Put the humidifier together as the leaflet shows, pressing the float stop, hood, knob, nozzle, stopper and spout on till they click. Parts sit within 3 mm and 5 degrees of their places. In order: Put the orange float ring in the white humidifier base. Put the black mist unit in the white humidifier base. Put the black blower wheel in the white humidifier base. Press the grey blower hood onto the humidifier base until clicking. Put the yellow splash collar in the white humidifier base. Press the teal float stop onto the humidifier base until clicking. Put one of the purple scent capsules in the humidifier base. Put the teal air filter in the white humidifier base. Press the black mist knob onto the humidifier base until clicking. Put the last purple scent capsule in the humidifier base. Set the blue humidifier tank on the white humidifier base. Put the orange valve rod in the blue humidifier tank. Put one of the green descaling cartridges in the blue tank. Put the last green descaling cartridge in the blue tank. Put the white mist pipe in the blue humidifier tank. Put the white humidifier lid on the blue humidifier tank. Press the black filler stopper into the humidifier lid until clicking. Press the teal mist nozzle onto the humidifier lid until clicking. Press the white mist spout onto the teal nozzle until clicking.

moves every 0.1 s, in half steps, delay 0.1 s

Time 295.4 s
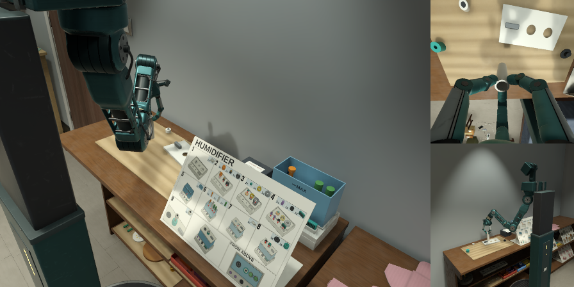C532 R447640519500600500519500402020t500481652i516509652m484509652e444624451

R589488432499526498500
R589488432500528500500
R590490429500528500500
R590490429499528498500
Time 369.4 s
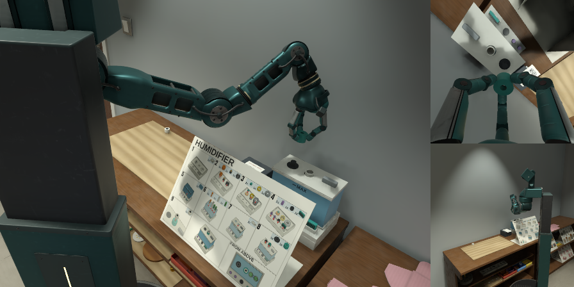C532 R575617449499600500414499550029t500480652i522513651m480512652e505590441

R532574461500508498500m517488491
R515570481500504498500m517488491
R504554494m517488491
R500532500t500512495i486492494m514490493
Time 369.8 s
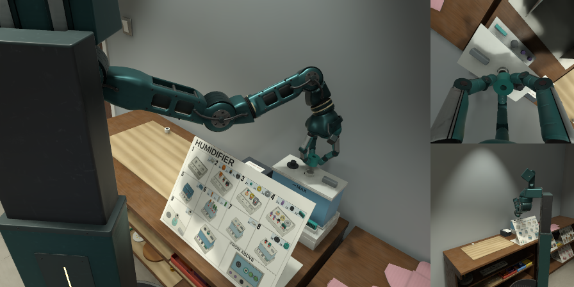C532 R581632441499600500417499555029t500480652i522513651m480512652e505593438

R500512502t500509496i489493495m511491494
R500504502m511491494
Rm511491495
Rm511491494
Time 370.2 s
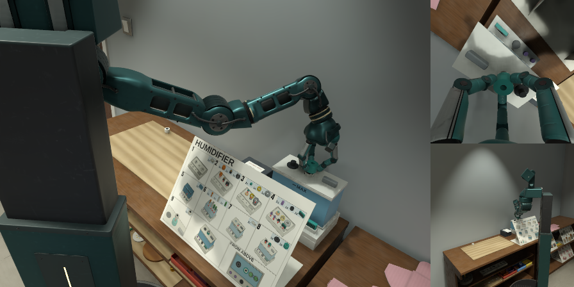C532 R582635441500600500417500555030t500479652i522513652m479512652e504594438

R498500500m511491494
Rm511491494
Rm511491494
Rm511491494
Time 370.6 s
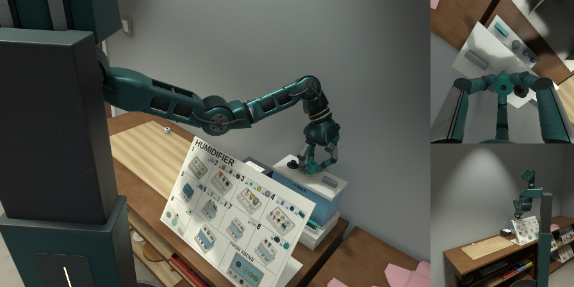C532 R581635441500600500417500555030t500479652i522513651m479512652e504594438

R500502498504500496500m511491495
R500504498510500490500m511491495
R498506498515500489500m511491495
R496506498513500489500m512491494
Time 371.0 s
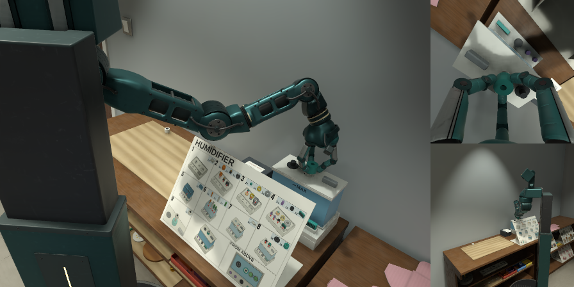C532 R581636441506600507417501555030t500479652i522513651m479512652e502600435

R498506496510502492500m512491494
R500506498m512491494
R500504502504500500500m511491494
R500502504m511491494
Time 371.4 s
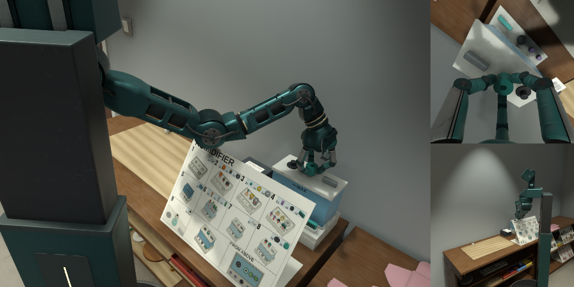C532 R581637441509599512417501556030t500479652i522513651m479512652e501603434

R500502504494500502500m511491494
R500502506486500501500m511491494
R500502506484500501500m511491495
R500504504484500501500m511491495
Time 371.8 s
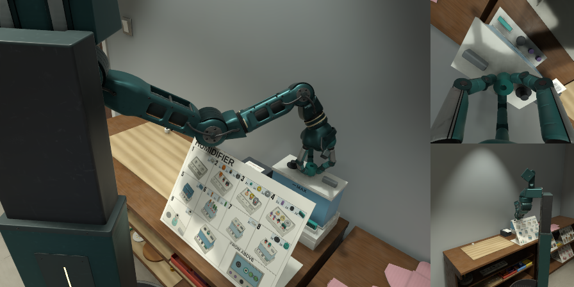C532 R581637442508600504417504556030t500479652i522513651m479512652e501602436

R500506502490500502500m511491495
R500508500m511490494
R498508498m511490494
R498508500m511490494
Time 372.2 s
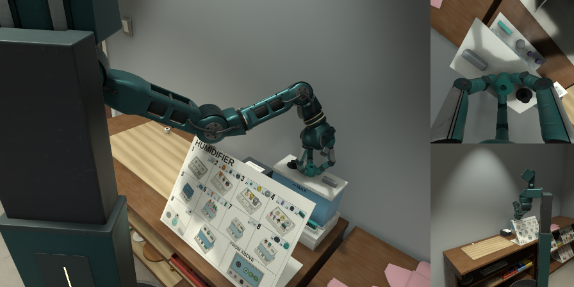C532 R581639442507600500417506555030t500479652i522513651m479512652e501601438

R498504500m511490494
Rt500510496i488492494m512490494
Rt500512495i486491493m514489493
Rt500513494i484490492m516488491
Rt500517492i480488489m520485488
R500506500t500520491i477486487m523484486
R500510500t500520490i476486486m524483485
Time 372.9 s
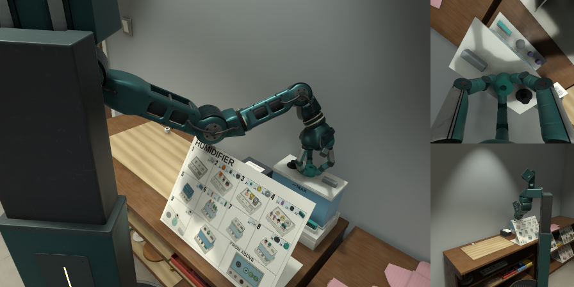C532 R581639442507600500417506555029t500480652i521512651m480512651e501601438

R498514500m524483485
R498520500m524483485
R500526500m524483486
R500530500m524483486
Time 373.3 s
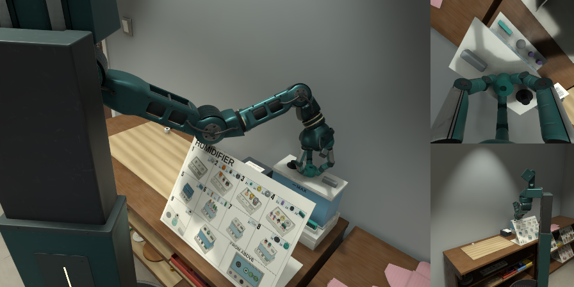C532 R581640442508600500417507555028t500480652i521512651m480512651e501602438

R498532500m523483486
R498532500
hold
hold
R498520500
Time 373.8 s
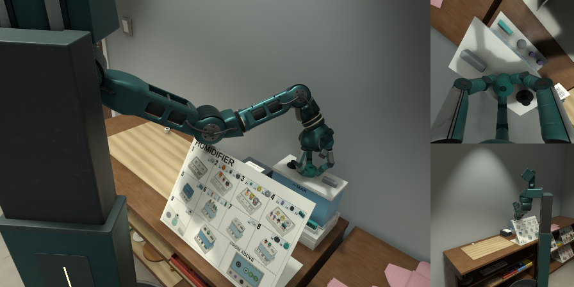C532 R581640442509600500417507555028t500480652i521512650m480512651e500602438

R500510500
R500506500
R498502500
hold
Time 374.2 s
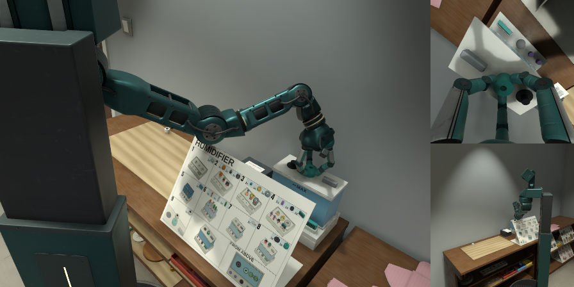C532 R581639442507600500417506555028t500480652i521512651m480512651e501602438

hold
E498500
E482499
E453498
E418496
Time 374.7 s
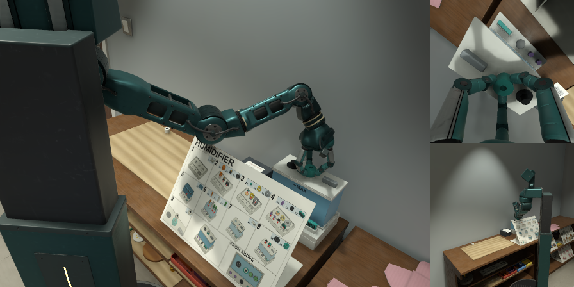C532 R581639442507600500417506555028t500480652i521512651m480512651e501602438

E391495
E378494
E384495
E407496
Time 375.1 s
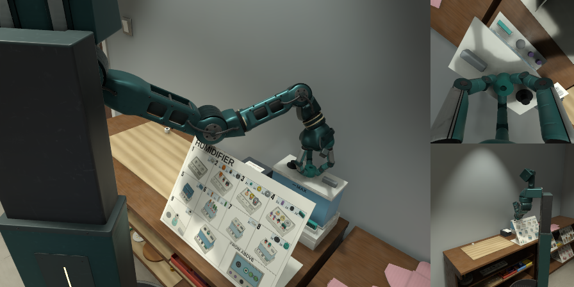C532 R581639442507600500417506555028t500480652i521512651m480512651e501602438

E442497
hold
hold
hold
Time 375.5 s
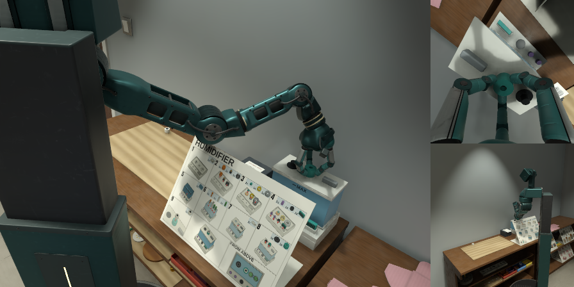C532 R581639442507600500417506555028t500480652i521512651m480512651e501602438

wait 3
R499502498t500515493i482489491m520489490
R499500498498500501500t500505498i493496498m507496498
Rt500499500i501500500m499500500
Rt500499500
Rt500499499i501501499m499501499
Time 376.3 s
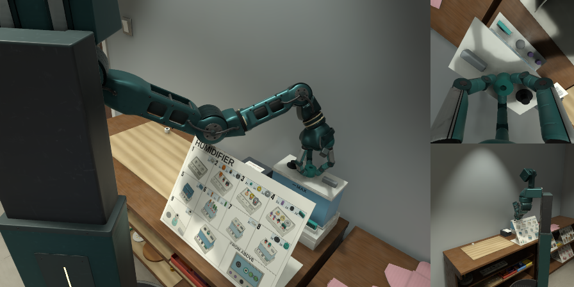C532 R581639442507600500417506555033t500478652i523513651m478513652e501601438

Rt500498500i502501500m499501500
R497498500t500493500i505503500m496502500
R494492502t500492500i505503501m495503500
R494474500502498499500t500494500i503502501m496503500
R494454492503496497500i500500501m498501500
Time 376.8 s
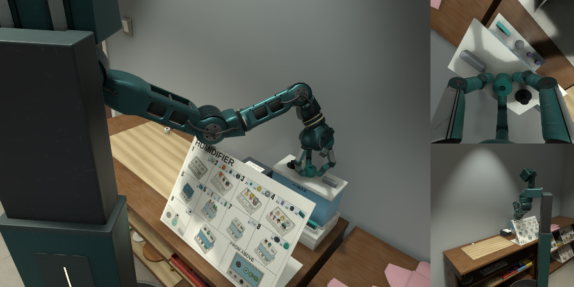C532 R580638442507600500417506555044t500471652i527516651m474515652e500602438

R484434475515486495500m500500501
R468428456526478496500
R446440446530470495500
R426464450527466495500
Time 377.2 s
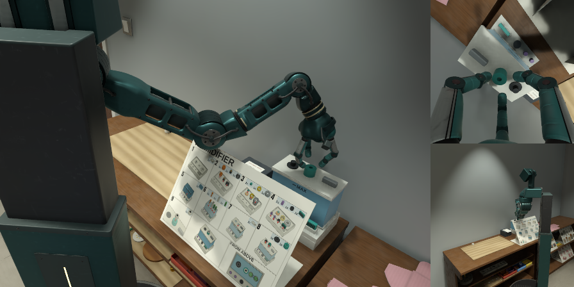C532 R576625436510599513411503546046t500469652i527516652m473516653e499606428

R412498480519464489500
R407528514510466484500
R403544541499470483500
R405546555492474481500
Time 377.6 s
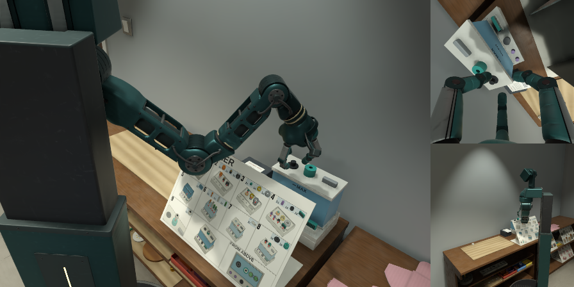C532 R557626434515595526403509523045t500469652i527515652m473516653e485624423

R408542565487478482500
R412534570487480485500
R417526576488480489500
R421524580489480493500
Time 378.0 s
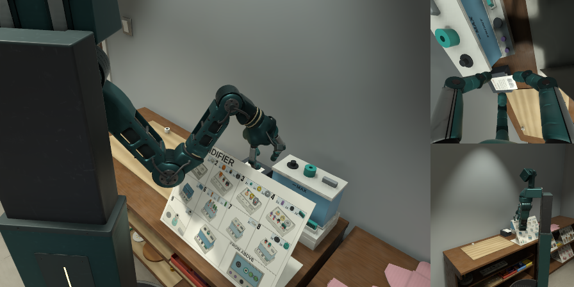C532 R538633448524595521403523506045t500469652i527515652m473516653e466636430

R424522583490480498500
R427522584491482502500
R431524585492482506500
R435526587492480509500
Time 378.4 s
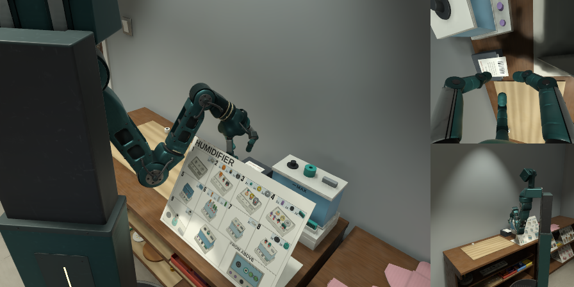C532 R522638466522596517403524490045t500469652i527515652m473516653e456640437

R438524590491480511500
R440522593489480512500
R439520595491480511500
R439518595491480508500
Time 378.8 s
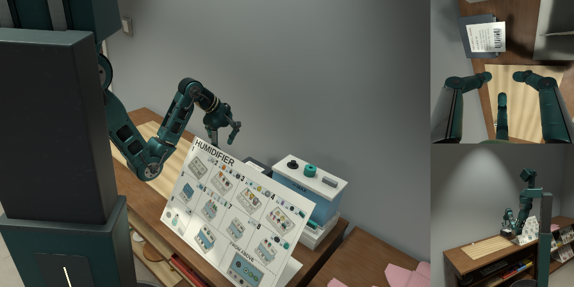C532 R508643485513598512405516474045t500469652i527515652m473516653e452639446

R440518593492478506500
R440518593495478507500
R440520593497478505500
R440518593497478505500
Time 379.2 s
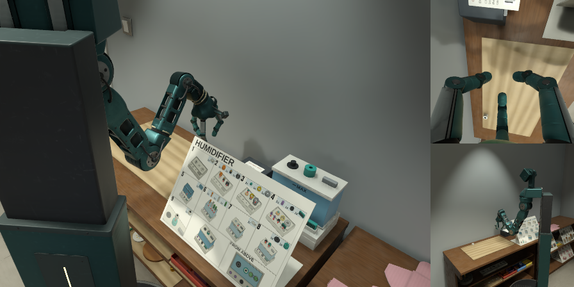C532 R495648505507599508409509459045t500469652i527515652m473516653e448637455

R440518593497478505500
R440518593500476506500
R440520593500476506500
R440520593500476503500
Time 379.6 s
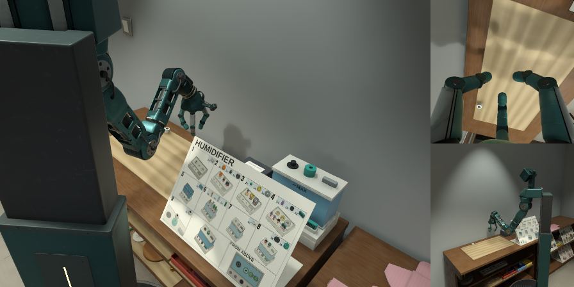C532 R482652525502600505418505444045t500469652i527515652m473516653e445633464

R439520595500476503500
R439522595501476504500
R440522593503474503500
R440524590503474503500
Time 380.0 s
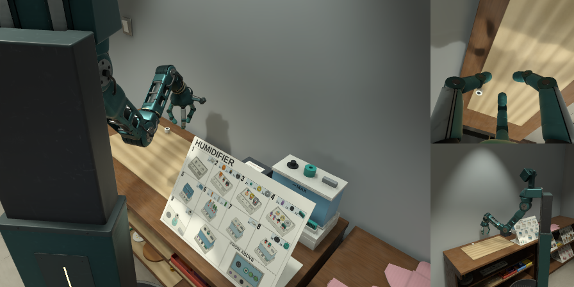C532 R469657546499600504429502430045t500469652i527515652m473516653e441626474

R440528590504476502500
R442532589506476500500
R448548581506478500500
R461560565506484500500
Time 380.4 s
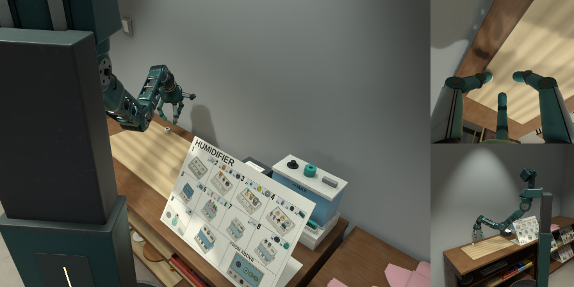C532 R456663565497600505443502418045t500469652i527515652m473516653e437617485

R477560538506490500500
R492550518
R501532504
R503512500503500500500
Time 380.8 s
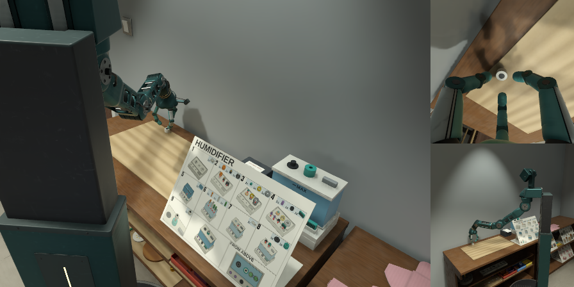C532 R451675572496600506448503414045t500469652i527515652m473516653e436614488

R503504500
hold
hold
hold
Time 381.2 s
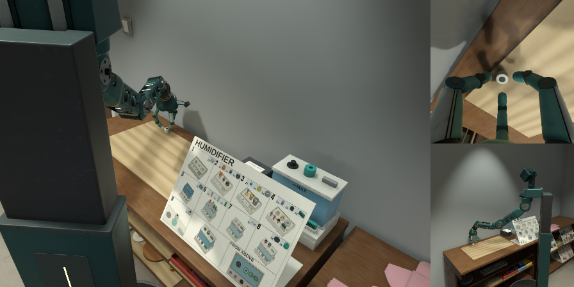C532 R452676572496600507448504414045t500469652i527515652m473516653e436614488

R500502500t500504501i496498501m504498500
R500504500
R500508500t500501500i499500500m501499500
R500512500t500504499i494496498m507496498
R500516500t500501500i499499500m501499500
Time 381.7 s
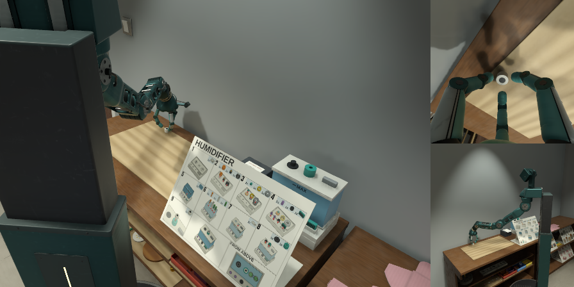C532 R452677572496600507448504414039t500472652i524514653m476514653e436614488

R500518500t500501500
R500516500
R500512500
hold
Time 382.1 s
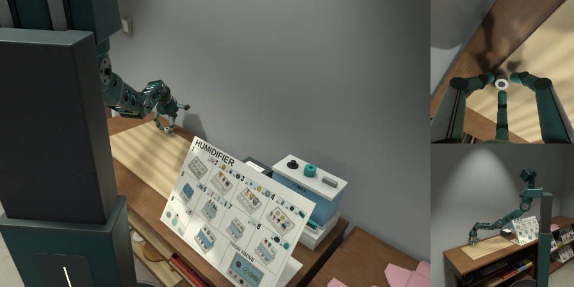C532 R452681572496600507448504414035t500474652i522513653m478513653e436613489

R500502500
hold
hold
Rt500502500i497498500m503498500
Rt500505500i495497500m505497500
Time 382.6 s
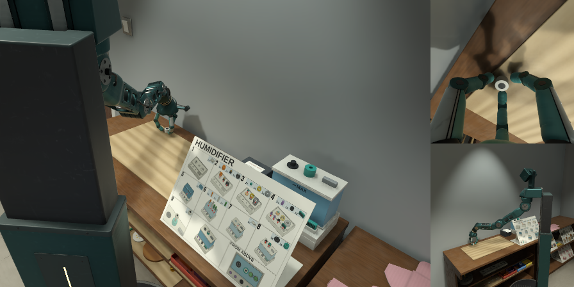C532 R452681572496600507448504414035t500474652i522513653m478513653e436613489

Ri495497500
Rt500505500i495497500m505497500
Rt500505500i495497500m505497500
Rt500505500i495497500m502499500
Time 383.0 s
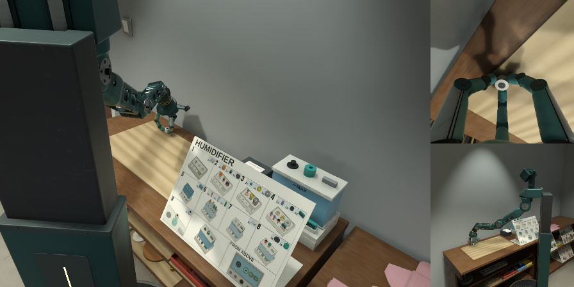C532 R452681572496600507448504414023t500480653i517510653m483510653e436613489

Rt500505498i492496496m507496496
Rt500510495i485492491m515492492
Rm515492492
Rt500510495
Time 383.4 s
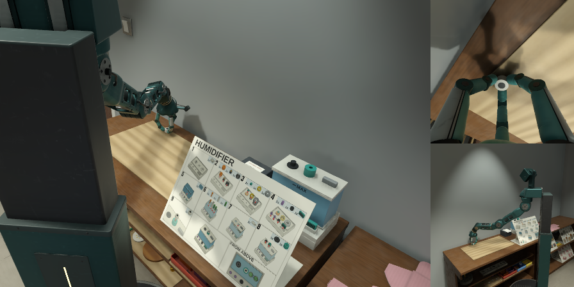C532 R452681572496600507448504414020t500481652i515509653m484509652e436613489

hold
hold
R502478499
R505456493
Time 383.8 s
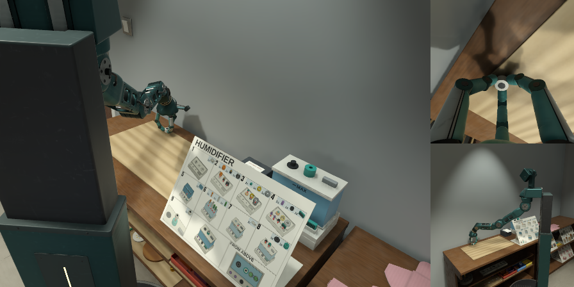C532 R452680572496600507448504414020t500481652i515509653m484509652e436613488

R515438477496504501500
R527432458493506501500t500510495i486492492
R543438437493510501500t500512495i484491491m516490491
R552452419490512501500t500513493i482490489m518489489
